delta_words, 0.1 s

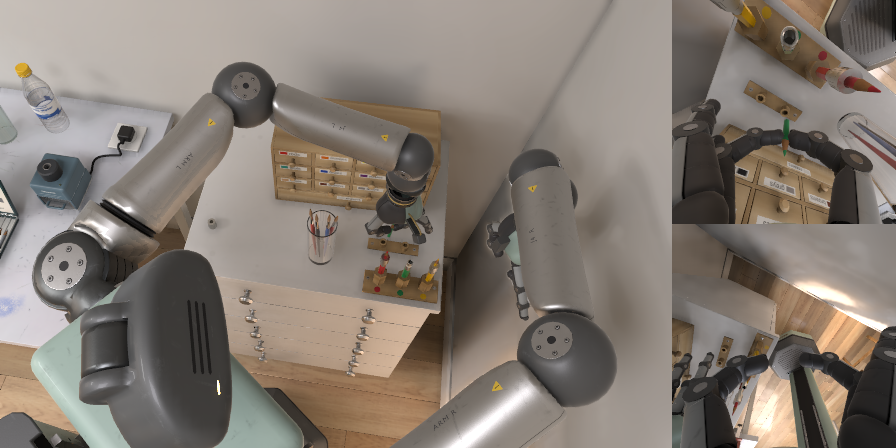R 368 913 409, 2 100 -5, 37 -5 -93, 31, tips 0 -25 129, 23 102 130, 0 23 131, -23 102 129. L 175 1015 533, 2 100 1, -94 2 -33, 2, tips 0 13 128, 23 -78 145, 0 -7 130, -23 -79 144. Base. Camera 1125, 5 88 47, 100 -5 0

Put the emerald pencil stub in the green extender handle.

R right 0 open 1t500501500i500500501m500500500r500500500 L right 10 up 38 near 26 ccw 3 close 2t500494497i500500500m500510495r500502501 B500500500
